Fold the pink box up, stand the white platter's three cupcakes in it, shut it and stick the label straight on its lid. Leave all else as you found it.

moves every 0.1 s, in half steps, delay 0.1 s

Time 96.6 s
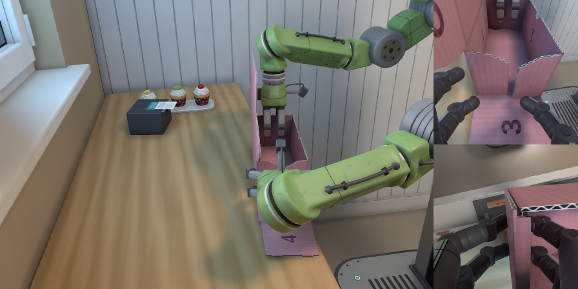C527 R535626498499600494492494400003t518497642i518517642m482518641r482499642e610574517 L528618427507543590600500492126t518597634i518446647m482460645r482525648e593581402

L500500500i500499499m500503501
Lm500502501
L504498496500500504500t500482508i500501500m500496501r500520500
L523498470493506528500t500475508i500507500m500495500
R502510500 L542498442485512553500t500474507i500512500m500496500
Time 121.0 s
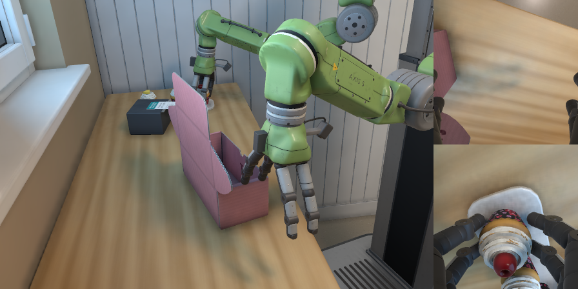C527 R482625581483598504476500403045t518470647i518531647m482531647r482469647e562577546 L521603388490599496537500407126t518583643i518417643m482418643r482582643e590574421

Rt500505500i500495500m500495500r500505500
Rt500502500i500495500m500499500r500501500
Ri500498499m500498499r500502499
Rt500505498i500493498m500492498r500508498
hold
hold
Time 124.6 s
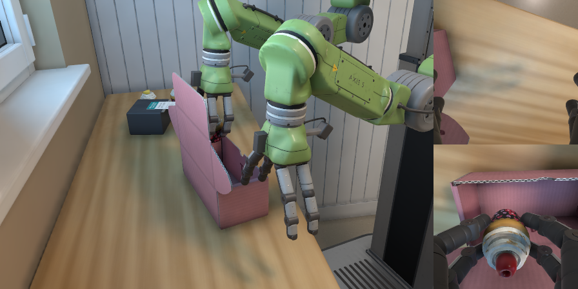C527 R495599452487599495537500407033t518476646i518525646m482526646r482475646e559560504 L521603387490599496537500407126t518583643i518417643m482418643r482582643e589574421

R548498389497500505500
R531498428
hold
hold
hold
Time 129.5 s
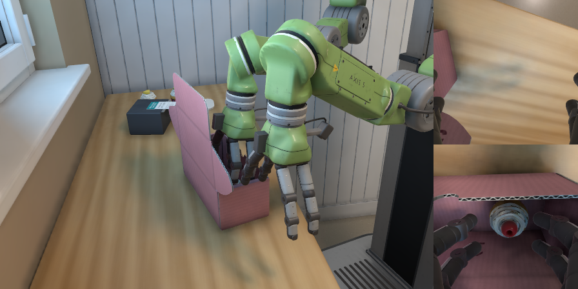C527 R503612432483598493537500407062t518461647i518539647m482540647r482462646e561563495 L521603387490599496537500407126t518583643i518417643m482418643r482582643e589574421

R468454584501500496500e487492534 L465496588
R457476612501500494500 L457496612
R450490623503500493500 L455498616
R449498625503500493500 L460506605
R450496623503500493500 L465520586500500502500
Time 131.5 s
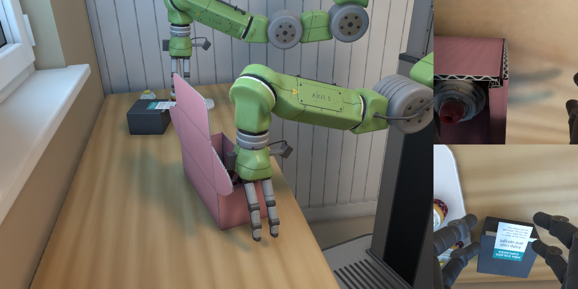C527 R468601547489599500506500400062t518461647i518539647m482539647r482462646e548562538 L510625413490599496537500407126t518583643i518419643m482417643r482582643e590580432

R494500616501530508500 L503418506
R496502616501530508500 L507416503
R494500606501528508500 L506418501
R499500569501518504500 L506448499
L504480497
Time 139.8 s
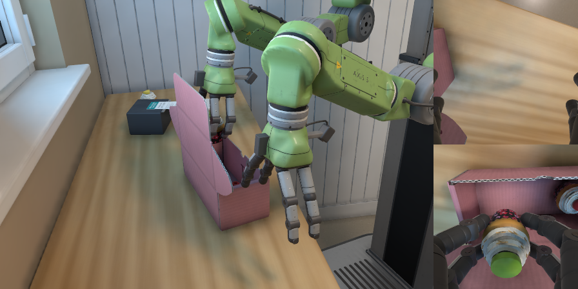C527 R494599454484598494536500407032t518476646i518524646m482526646r482475646e560562506 L521603386490599496537500407126t518583643i518418643m482418643r482582643e591570421

R500554500
R500572500
R500570500
R500570502
R502564502
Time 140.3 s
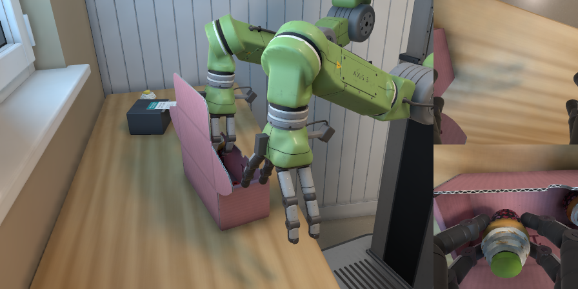C527 R494612454484599494536500407032t518476646i518524646m482526646r482475646e561568507 L521603385490599496537500407126t518583643i518418643m482418643r482582643e591570421

R502552502
R502540502
R500532500
R502528500
R502518502
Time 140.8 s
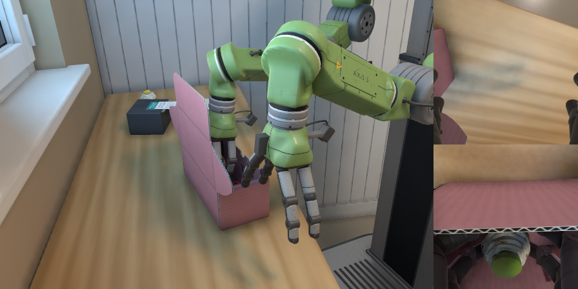C527 R494626454484598494536500407032t518476646i518524646m482526646r482475646e562574507 L521603386490599496537500407126t518583643i518418643m482418643r482582643e591570421

hold
hold
Rt500502500i500497500m500497500r500503500
Rt500501500i500499500m500499500r500501500
Rt500499500i500501500m500501500r500499500
Rt500498500i500501500m500501500r500499500
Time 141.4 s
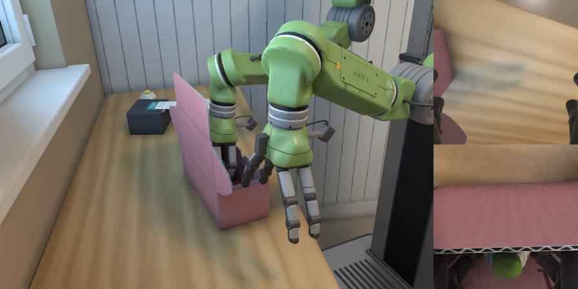C527 R494627454484598493536500407032t518476646i518524646m482526646r482475646e562574508 L521603385490599496537500407126t518583643i518418643m482418643r482582643e591570421

Rt500497500i500502500m500502500r500498500
Rt500497500i500503500m500503500r500497500
Rt500494500i500507500m500506500r500494500
Rt500489500i500512500m500511500r500489500
hold
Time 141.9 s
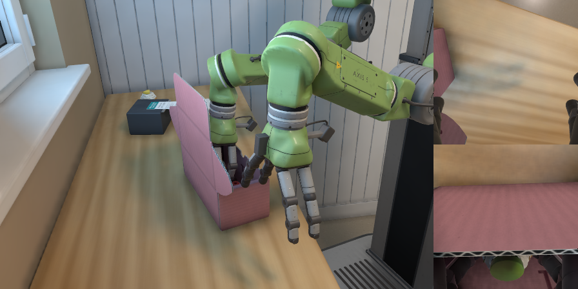C527 R494628454484598494536500407043t518470646i518529646m482531646r482470646e563574508 L521603386490599496537500407126t518583643i518418643m482418643r482582643e591570421

Rt500492500
Rt500495500r500496500
Rt500496501
Rt500497501
hold
R500496502
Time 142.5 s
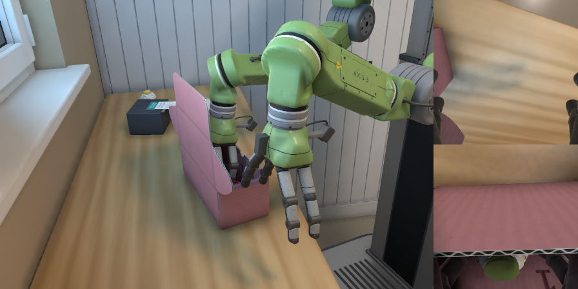C527 R494628454484598494536500407063t518459647i518538646m482539646r482461646e563574508 L521603386490599496537500407126t518583643i518418643m482418643r482582643e591570421

R502484500
R502466500t500501500
R504444499
R504426501t500502500 L500498510
R504414501 L482498551
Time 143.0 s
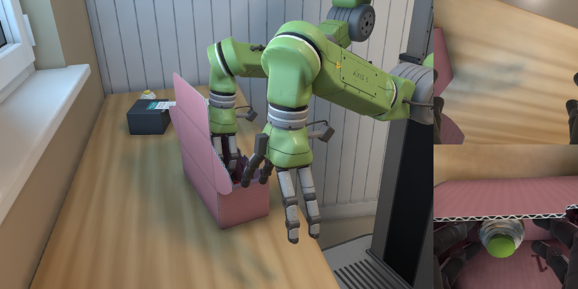C527 R494619453483598493536500407062t518459647i518538646m482539646r482461646e562572507 L521603386490599496537500407126t518583643i518418643m482418643r482582643e591570421

R501412508 L464496597
R487426536502498498500 L454496622
R473444571503500493500 L453498627
R460470597503500491500 L451498627
R455486612503500491500 L453498625
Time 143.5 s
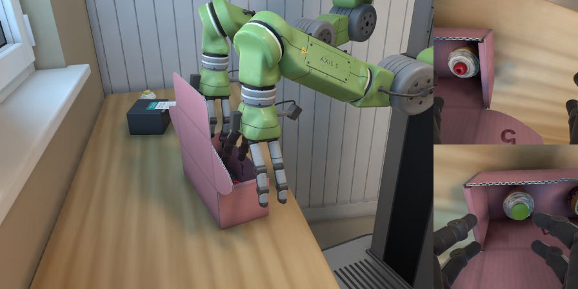C527 R491601463486599494537500407061t518461647i518538646m482539646r482461646e560563508 L511603411490599495537499407126t518583643i518418643m482418643r482582643e588569430

R452496619503500491500 L452496623
R452494619505500493500 L454496622
R453494617505500493500 L454496622
R453494617505502493500 L454498622
R453496615503504495500 L454498620
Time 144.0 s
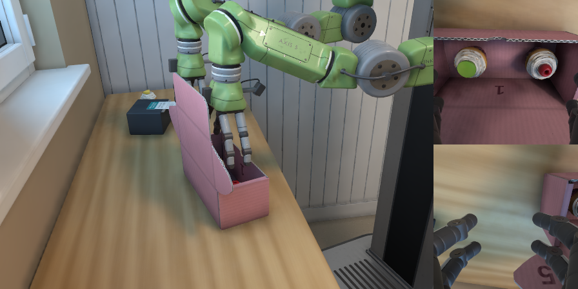C527 R478600493493600497537499407061t518461647i518538646m482539646r482461646e553560518 L498603443490599495537499407126t518583643i518418643m482418643r482582643e579564441

R453498613502506498500 L457502614
R454498608502510500500 L468526580
R455498604503514504500 L482554543
R457500600501518506500 L494572511
R456500598501520508500 L499574496
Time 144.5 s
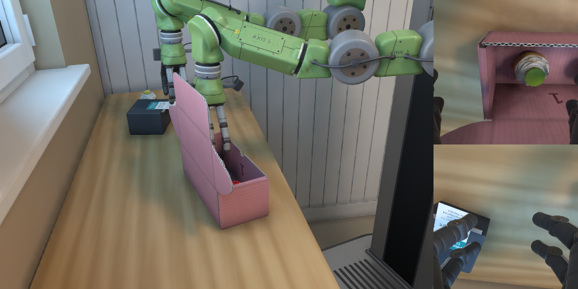C527 R464600525494600498527500404061t518461647i518538646m482539646r482461646e543557529 L489612465491599495537499407126t518583643i518418643m482418643r482582643e570562452

R457500600501520508500 L501566492
R455502602501520508500 L501556496
R455502602499520508500 L499540504
R455500602499520508500 L498526512
R455500600501520508500 L493510521
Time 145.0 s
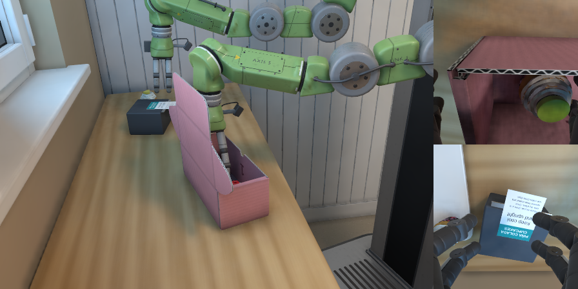C527 R453601549489599498511500401061t518461647i518538646m482539646r482461646e536556538 L488625465490599496537500407126t518583643i518418643m482418643r482582643e571567451

R455500598501520508500 L492504528
R455500600502520510500 L492500530
R458500594501518508500 L492496528t501499500r500499501
R473500559501512506500 L500476510
L505452495r500498502
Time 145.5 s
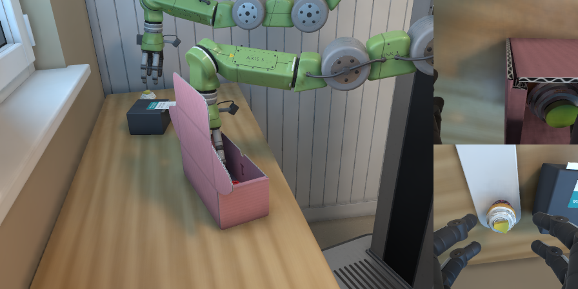C527 R441602575484599500495500400061t518461647i518538646m482539646r482461646e526550551 L486626472490599496537500407126t518582643i518418643m482418643r482583642e568565455

L508432489r500499501
R505494493 L509418493
L508412499r500500499
L507418503
L504448501r500501499
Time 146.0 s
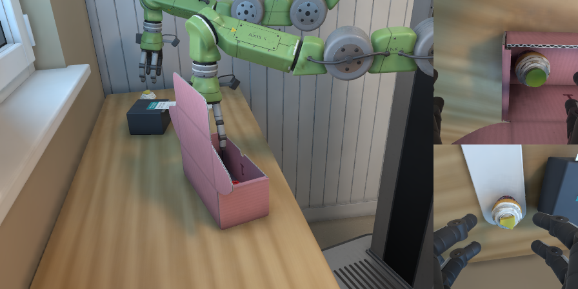C527 R440601575483598501494500400061t518461647i518538646m482539646r482461646e525549552 L487607471489599496537500407126t519582642i518418643m482418643r482581644e568559454

L502480500
hold
hold
hold
hold
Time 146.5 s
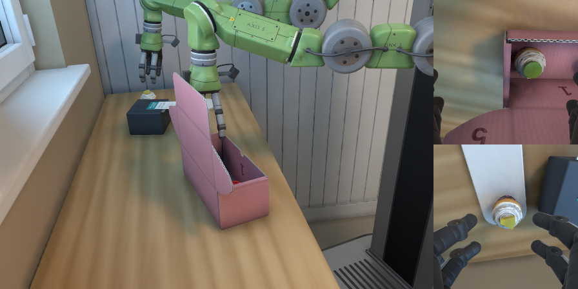C527 R440602575483598501494500400061t518461647i518538646m482539646r482461646e525549552 L487602471490599496537500407126t519582642i518418643m482418643r482583643e567556455

R504496497 L504498499
L506498499
hold
R504498497
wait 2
R490522498
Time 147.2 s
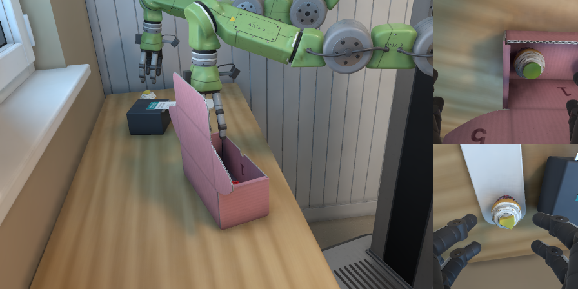C527 R440602575483598501494500400061t518461647i518538646m482539646r482461646e525549552 L488602471490599496537500407126t519582642i518418643m482418643r482583643e568556455

R477546497
R480556499
R488554500
R498554498
R502552498
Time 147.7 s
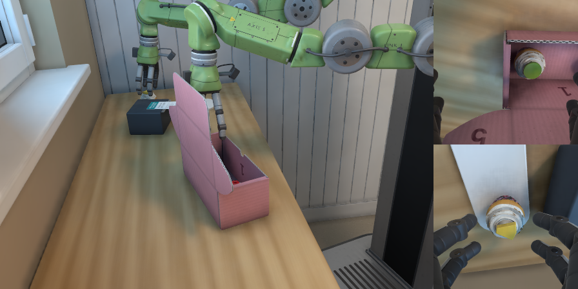C527 R436615575483599501494500400061t518461647i518538646m482539646r482461646e521551552 L487603471490599496537500407126t519582642i518418643m482418643r482583643e568556455

R504550499
R504546499
R504528499
R504510499
hold
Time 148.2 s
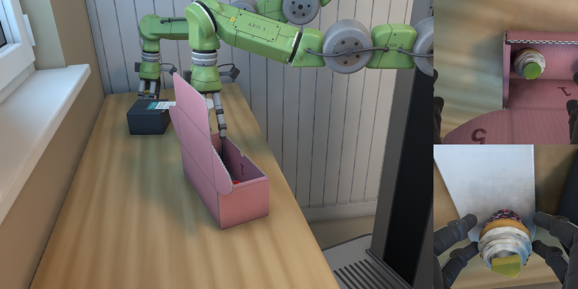C527 R436625575483599501494500400061t518461647i518538646m482539646r482461646e521554552 L488602471490599496537500407126t519582642i518418643m482418643r482583643e568556455

hold
hold
hold
Rt500505500i500495501m500495501r500505501
hold
Rt500505499i500495500m500495500
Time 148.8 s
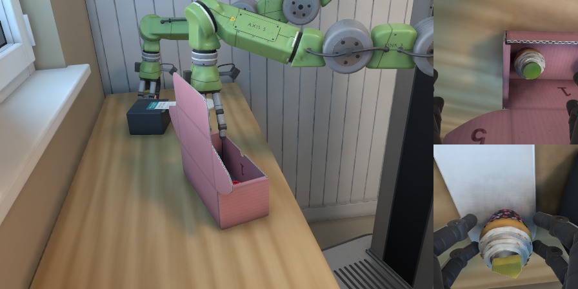C527 R436625575483598501494500400060t518461647i518538646m482538646r482462646e521554553 L488602471490599496537500407126t519582642i518418643m482418643r482583643e568556455

Rt500505500i500495500m500495500r500505500
Rt500505500i500495500m500495500r500505500
Rt500505500i500495500m500495500r500506500
Rt500505500i500495500m500495500r500506500
Rt500505500i500495500m500495500r500506500
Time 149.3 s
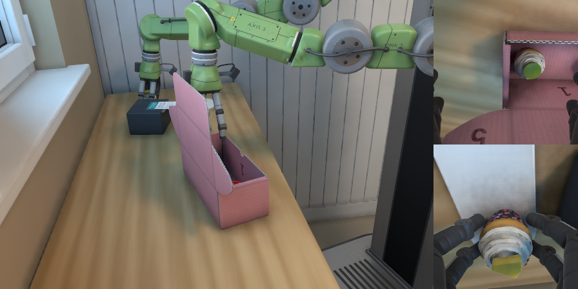C527 R436625575483598501494500400044t518470647i518530647m482530647r482469647e521554552 L488602471490599496537500407126t519582642i518418643m482418643r482583643e568556455

Rt500505500i500495500m500499500r500501500
Rt500501500i500499500m500499500r500502500
Rt500503499i500494498m500493498r500507498
Rt500503499m500492498r500508498
Rm500493498r500507498
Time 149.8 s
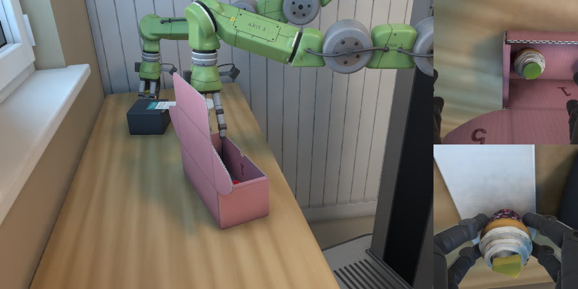C527 R436625575483598501494500400036t518474647i518526647m482529647r482472647e521554553 L488602471490599496537500407126t519582642i518418643m482418643r482583643e568556455

Ri500496499
Rm500495499
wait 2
R504464497e500500500 L520500458t499487504i500514504m500514504r500486504
R504430497i500496499m500495499 L536500418t499481504i500520504m500520504r500480504
R504410497t500503499m500494499r500506499 L544500394t500482503r500481503
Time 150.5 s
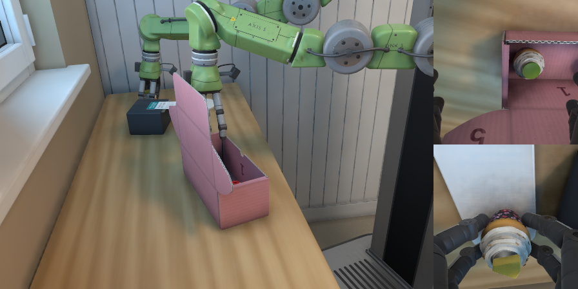C527 R436623575483599501494500400035t518474646i518525646m482528646r482473646e521554552 L488602468490599496537500407126t519580643i518420644m482420644r482581643e569557453

R507410493i500495499 L545498396t500490501i500514501m500514501r500486501
R516418475500496498500r500507499 L545500398t500495500i500512500m500512500r500488500
R527426453500492498500t500503499 L543500398i500512500m500512500r500488500
R545452422501484496500 L541500399t500497500i500511500m500511500r500488500
R558478394501480494500 L543500398t500496500i500512500m500512500r500488500
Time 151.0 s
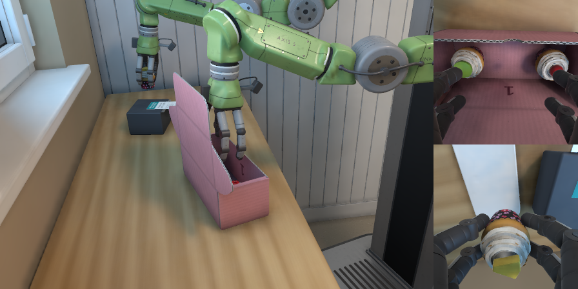C527 R438602570483598501496500400033t518475646i518525646m482527646r482474647e523550550 L499603442489599496537501407099t518560647i518445647m482445647r482555647e580563441

R566494380501476492500m500494499 L543500398t500493500i500512500m500512500r500488500
R568496378501476492500 L543500398t500490500i500512500m500512500r500488500
R566496378501476492500 L543500400t500489500i500512500m500512500r500488500
R566498378498476490500 L543500400t500489500i500512500m500512500r500488500
R566498380498476490500 L541500400t500490500i500512500m500512500r500488500
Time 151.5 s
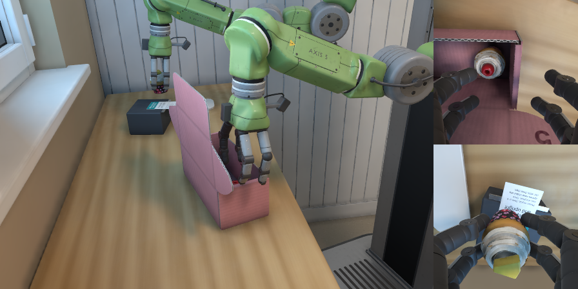C527 R454599541487599500516502401033t518475646i518524646m482526646r482474647e536557536 L510603416490599497537501407072t518549647i518462647m482462647r482538647e588565432

R566498378499476492500 L543500400t500491500i500512500m500512500r500489500
R564498379499480494500 L543500400t500488500i500505500m500505500r500495500
R564498377499482494500m500495499 L540500407t500488500i500505500m500505500r500495500
R562500375500488498500 L527500439t500488500
R557500374498494500500 Lt500497499i500506499m500506499r500494499
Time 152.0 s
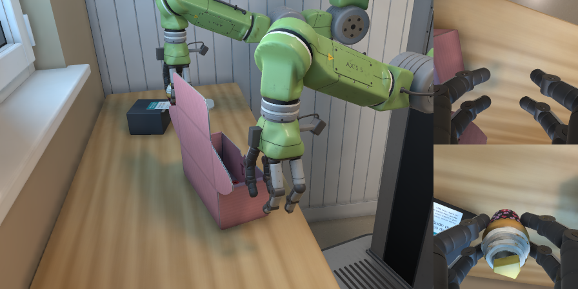C527 R470598511493600498534501406033t518475646i518524646m482526646r482474647e548558524 L520603390490599497537501407042t518533647i518475647m482475647r482525647e592566424

R556500376496496503500 Lt500489497i500519494m500519494r500481494
R554500376495498505500 Lt500496500i500500499m500501500r500501500
R554502376495500505500 L500498502500498500500t500492499i500507498m500507498r500493498
R555500374497500505500 Lt500501502i500490503m500490503r500510503
R555498374497500505500 Lt500501501
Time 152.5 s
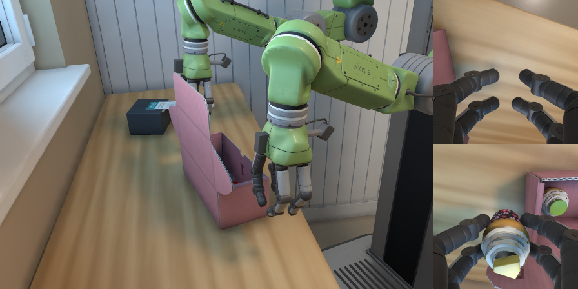C527 R484598478489599496537501407032t518475646i518524646m482526646r482475647e556558514 L521603387490599496537500407023t518522646i518484645m482484645r482517645e593566422

R554498376497500507500 L502498502
R554500378495500507500
R549498387495500505500
R531498428
R514498474
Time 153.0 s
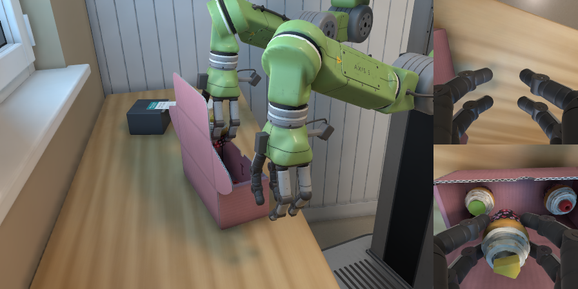C527 R497598446484599494537501407032t518475646i518524646m482526646r482475647e560557502 L521603387490599496538500407030t518523647i518477647m482477647r482523647e593566423

hold
hold
hold
hold
R500498502
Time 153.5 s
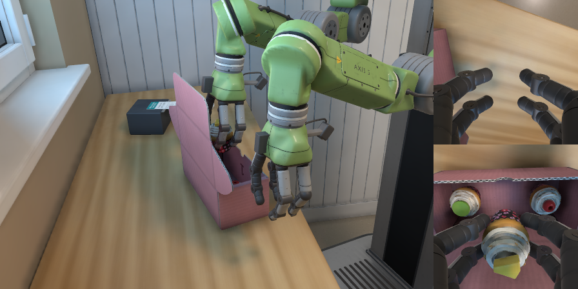C527 R499598443484599494537500407032t518476646i518524646m482526646r482475647e561557500 L521603387490599496538500407030t518523647i518477647m482477647r482523647e593566423

R499500504 L500498502
R499500506 L499498504
hold
hold
L502498502
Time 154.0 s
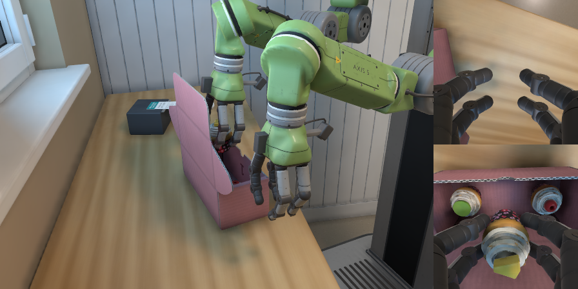C527 R498599443484599494537500407032t518476646i518524646m482526646r482475647e560557501 L521603387490599496538500407030t518523647i518477647m482477647r482523647e592566423

R502506500
R502532500
R500556500
R500568500
R500570500
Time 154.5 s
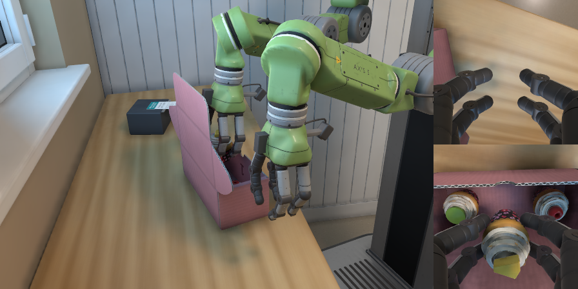C527 R498607443484599494537500407032t518476646i518524646m482526646r482475647e561560501 L521603387490599496538500407030t518523647i518477647m482477647r482523647e592566423

R502570502
R502564502
R502550502
R500538502
R500530502
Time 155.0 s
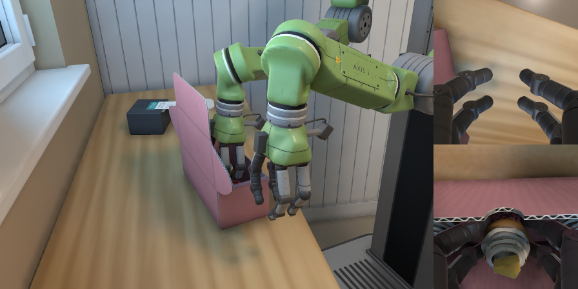C527 R498623443484599494537500407032t518476646i518524646m482526646r482475647e562567502 L521603387490599496538500407030t518523647i518477647m482477647r482523647e592566423

R502526502500500502500
R502514502
hold
hold
hold
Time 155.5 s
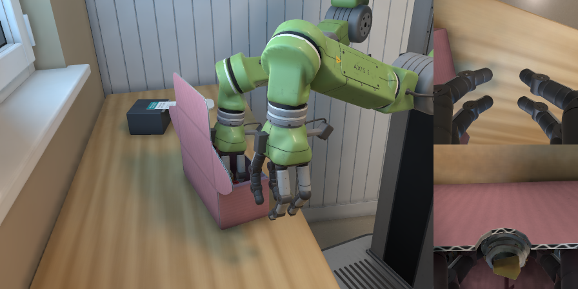C527 R498627443483598494537500407032t518476646i518524646m482526646r482475646e562569502 L521603387490599496538500407030t518523647i518477647m482477647r482523647e592566423

Rt500501500i500498500m500497499r500503499
Ri500499500m500499500r500501500
Rt500499500i500501500m500501500r500499500
Rt500498500i500502500m500502500r500498500
Rt500497500i500502500m500502500r500498500
Rt500497500i500503500m500503500r500497500
Rt500496500i500504500m500505500r500496500
hold
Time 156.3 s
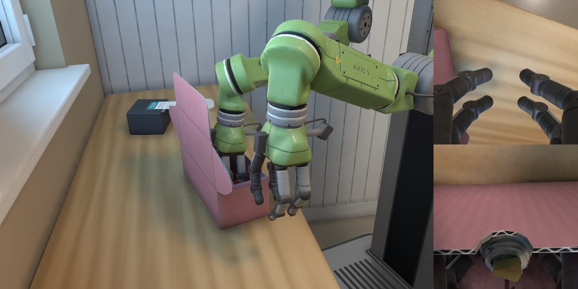C527 R498628443484598494537500407038t518472646i518527646m482529646r482472647e562569502 L521603387490599496538500407030t518523647i518477647m482477647r482523647e592566423

hold
Rm500501500
hold
hold
R502494500
R502484502
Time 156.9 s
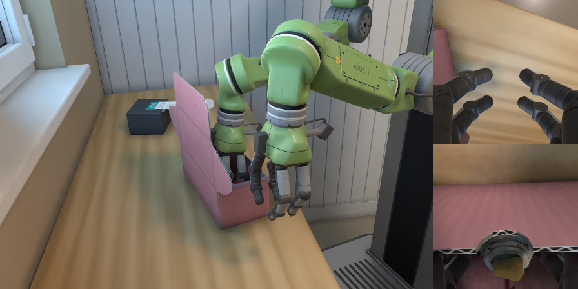C527 R498628443484598494537500407043t518470646i518530646m482532646r482469647e562569502 L521603387490599496538500407030t518523647i518477647m482477647r482523647e592566423

R502470502
R503450504i500501500m500499500r500499500
R502432502
R502424502
R502424502t500499500i500501500m500500501
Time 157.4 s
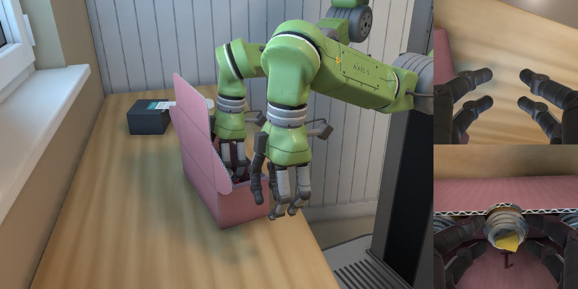C527 R498618443483598494537500407044t518470646i518530646m482532646r482469647e562566502 L521603387490599496538500407030t518523647i518477647m482477647r482523647e592566423

R503422504m500501500
R503432504t500498501i500501500
R502458502
hold
hold
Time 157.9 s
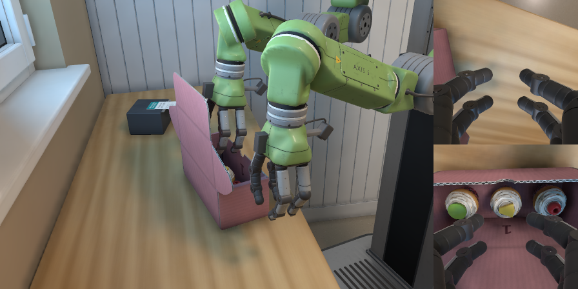C527 R499601443483598494537500407047t518468647i518531646m482532646r482468647e561558501 L521603387490599496538500407030t518523647i518477647m482477647r482523647e592566423

hold
hold
hold
B494499501
B482497503
B471496505
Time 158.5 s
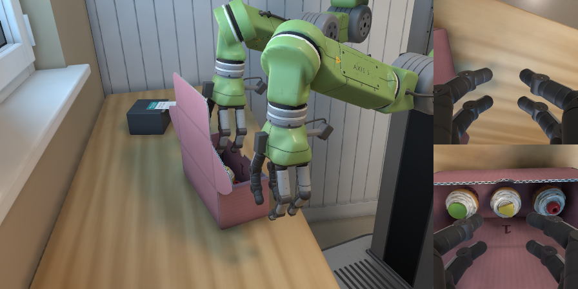C527 R499601443484598494537500407047t518468647i518531646m482532646r482468647e561558501 L521603387490599496538500407030t518523647i518477647m482477647r482523647e593566423

B469495505
B479497503
hold
hold
R483512492
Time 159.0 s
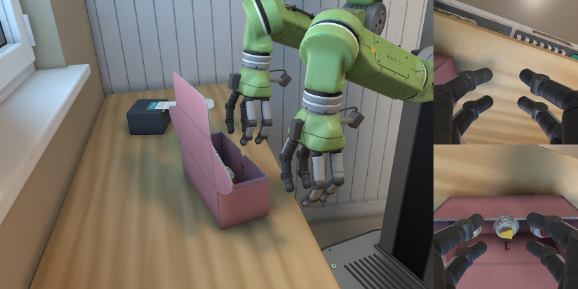C527 R512599448483598493538500408047t518468647i518531646m482532646r482468647e571558506 L535601393489599496539500408030t518523647i518477647m482477647r482523647e604566428

hold
hold
hold
hold
hold
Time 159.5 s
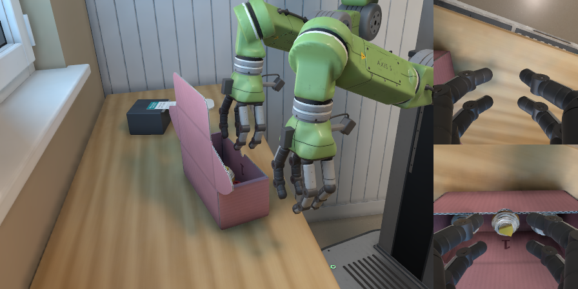C527 R510601447483598494538500408047t518468647i518531646m482532646r482468647e571558506 L533603392490599496539500408030t518523647i518477647m482477647r482523647e604566428

hold
hold
R477482536500478500500t500504500i500497500m500497500r500503500 L485478510501526504500t500499500i500502500m500502500r500498500
R458464571498456502500t500505500i500496500m500491500r500505500 L473456524499552506500i500501500m500501500r500499500
R446454590496446503500t500505500m500490500 L466444529499562508500
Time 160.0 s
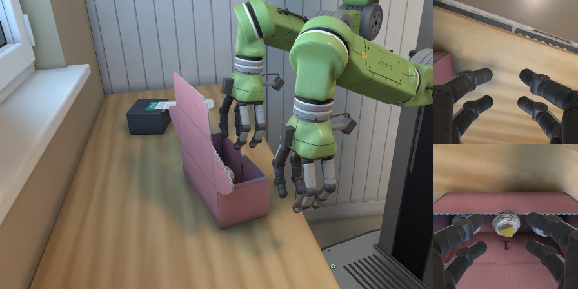C527 R507600449484599493543501410046t518468647i518531646m482532646r482469647e570558507 L531602392489599497533501406030t518523647i518477647m482477647r482523647e603566428

R442456591498444500500t500505500i500496500m500495500r500505500 L462446530499564508500
R440458587498444500500t500505500i500496500m500496500r500505500 L459448526499564506500
R439460583500444502500t500505500i500496500r500505500 L459454522497564507500
R441460579501442504500t500503500i500496501 L458458520495562507500e463470495
R441460569503440506500t500503499i500497500m500496499r500504499e472486514 L456462518491562507500e467466497
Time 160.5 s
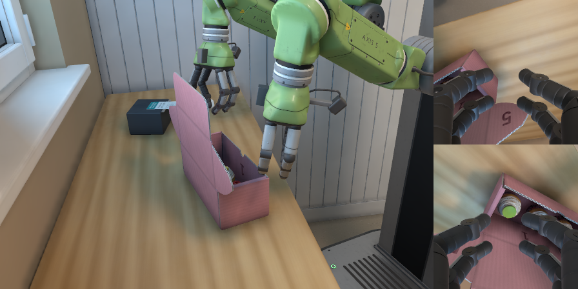C527 R491588473490598483584500446031t518477647i518525646m482523646r482477647e560554518 L519588399483598504471499404028t518522647i518478647m482478647r482522647e593558426

R445466542508438511500t500501500i500498500m500499500r500501500e448486503 L456468514485560506500e482478499
R449474511510436517500i500499500 L453476513481560507500
R453482482513434522500t500499500 L449482507479560507500
R457486466516436528500m500501500 L446484504477558507500
R460490457516438530500 L448490501473558510500
